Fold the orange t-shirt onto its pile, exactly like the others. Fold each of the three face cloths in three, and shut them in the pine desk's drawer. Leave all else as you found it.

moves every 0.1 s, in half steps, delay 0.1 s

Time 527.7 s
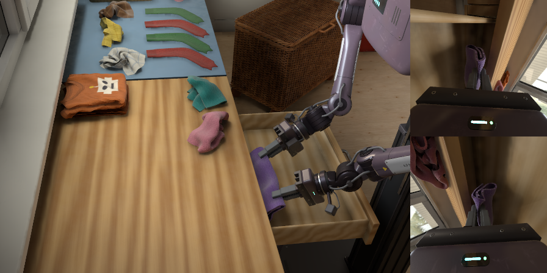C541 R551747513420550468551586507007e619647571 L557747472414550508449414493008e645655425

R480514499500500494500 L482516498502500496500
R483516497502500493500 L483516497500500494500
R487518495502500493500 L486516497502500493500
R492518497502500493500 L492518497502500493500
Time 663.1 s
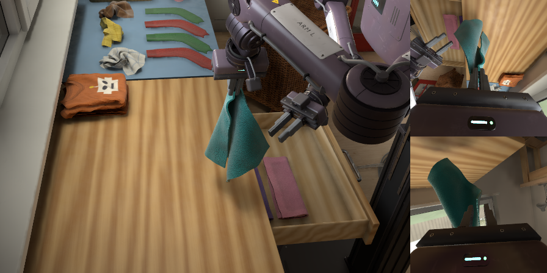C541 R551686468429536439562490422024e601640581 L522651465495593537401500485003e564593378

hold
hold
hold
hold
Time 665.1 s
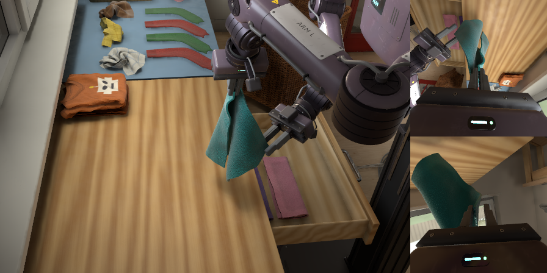C541 R542690460428535440561490421024e597645574 L522651465495593537401500485003e564593378

hold
R503500500
R503500500500500500476
hold
hold
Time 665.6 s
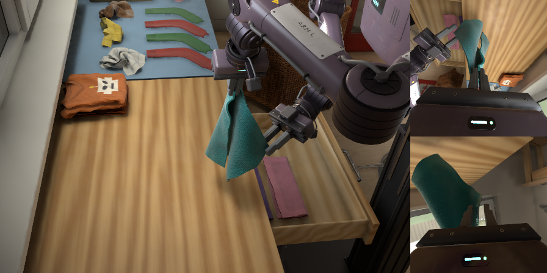C541 R542691460428535440561490421024e597645574 L522651465495593537401500485003e564593378

hold
hold
hold
hold
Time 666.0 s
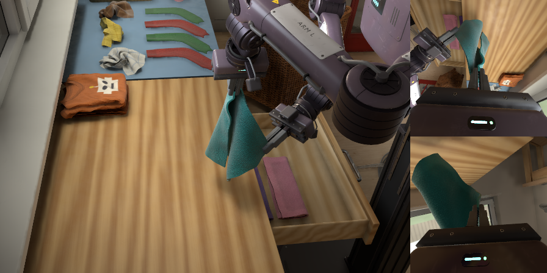C541 R543690460428535440561490421003e597645574 L522651465495593537401500485003e564593378

hold
hold
hold
R504498513507494499500 L506494497499500501500
R506498524514488498500 L507490496496500501500e497480500
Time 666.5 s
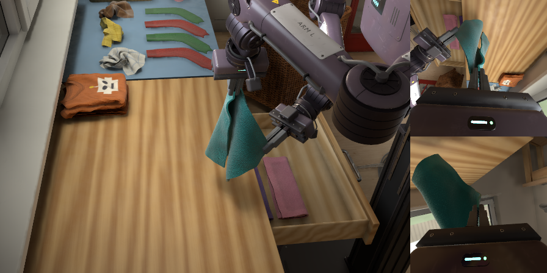C541 R543691460429536440561490422003e597645574 L522651465495593537401500485003e564593378

R507496531516486496500 L509488495e496474501
R507496531517486495500 L510490496496500498500e499476499
R506496533517486495500 L511492495496500498500e497476500
R506494533516486496500 L512492492496500501500e500482497
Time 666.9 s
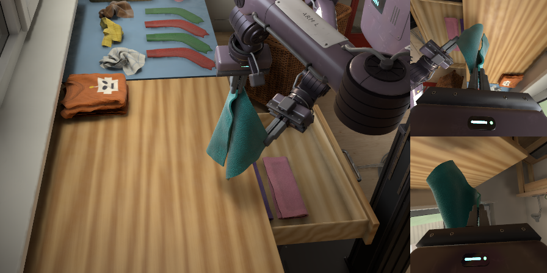C541 R544690467436546438569497428003e594638582 L524649464495594534401500486003e564589377

R505492534516486496500 L513494491496500501500e500482497
R506494536517484495500 L514498492494500500500e500482500
R504492537520482495500 L514498492e500484497
R503492538520482495500 L516500491496500501500
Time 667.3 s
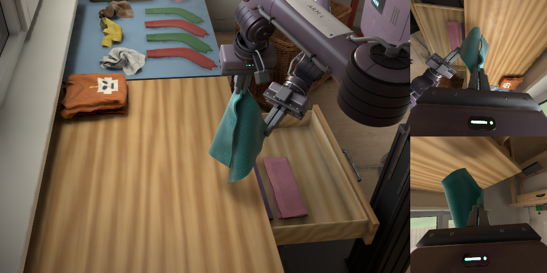C541 R544689475445556438577503436003e591629590 L526648462495595531401499486003e564585377

R504492540521482494500 L519502491494500500500e500484497
R506490541521482494500 L519502491494498500500e501478499
R503488541521482494500 L517502492496498501500e503480497
R503488538521482494500 L519504491494500500500e502486496
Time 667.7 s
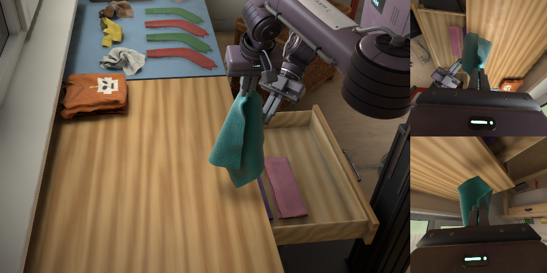C541 R545686485458569441586510449003e587614598 L530649460494596527401498485003e565580376

R502488537520482495500 L520508492e501490499
R502490537521482494500 L519512494496500498500e498490504
R502488537521480494500 L521516494494500500500e499488501
R500488535521482494500 L523518495496500501500e500488503
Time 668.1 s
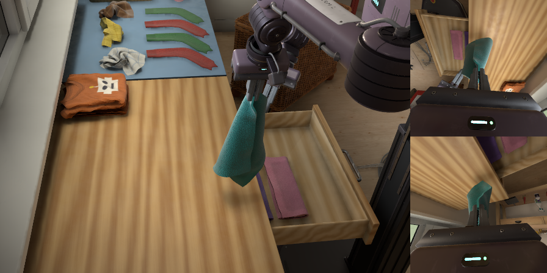C541 R545684492467578447591512461003e586607601 L533651459495597523401499486003e565578376

R500488535521482494500 L521518496496498501500e498488504
R500488533521482494500 L521520499494498500500e494482508
R499488531521482494500 L523524501494500500500e493480512
R498488530521482494500 L523526501494500500500e491494514
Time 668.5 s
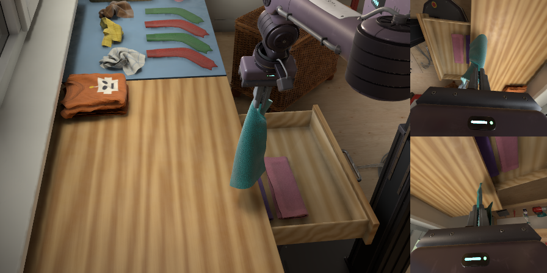C541 R544682501477587457596513476003e583603601 L537656459495598519401498485003e564575377

R498488530521480494500 L523528501496500501500e491508514
R498488527521482494500 L523530501496500501500
R498486524520484495500 L523530501496500501500
R499488520520484495500 L524528502496500498500
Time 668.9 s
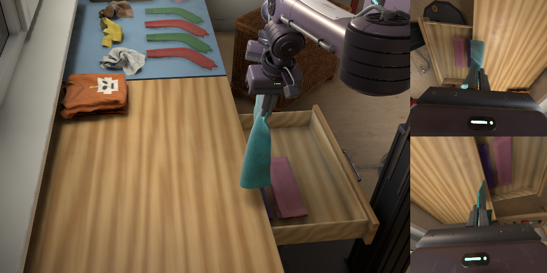C541 R543679507486594468599511491003e578603599 L542663460495599516401497486003e563575379

R501488518517484495500 L523526504497500500500
R499488517517486495500e465502481 L518526505496500501500
R498490516517486495500e461494479 L520528506
R500490514517486495500e460492478 L518528508496498501500
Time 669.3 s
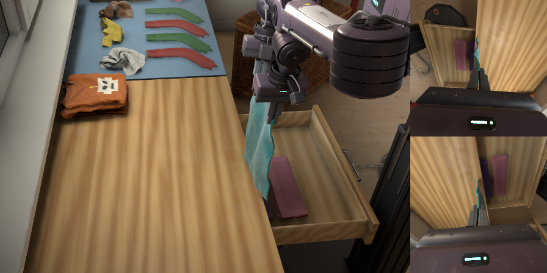C541 R542677512493598480600508503003e572604595 L546669461495599513401497486003e560578382

R500490511517486495500e457488475 L517528509496498501500
R498490510516486496500e457478475 L517524509497500500500
Re475478488 L511514506
R503496500
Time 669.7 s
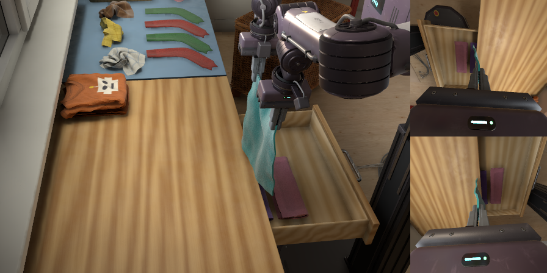C541 R541675515497600491599504514003e563600591 L549675463495599510401496486003e558581386

R504498499
hold
hold
hold
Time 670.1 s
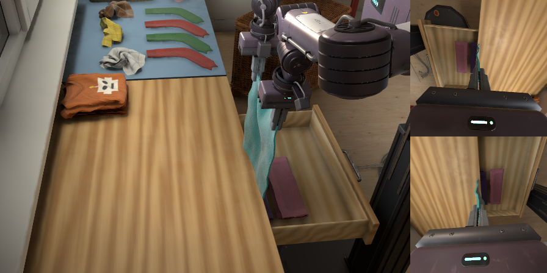C541 R542675515497600491599504514003e562599591 L549675463495599510401496486003e557582387

L500498497
hold
R503498497
hold
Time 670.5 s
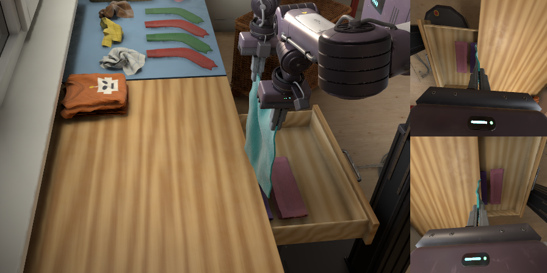C541 R541675515497600491599504514003e562599591 L549675463495599510401496486003e558582387

hold
hold
hold
hold
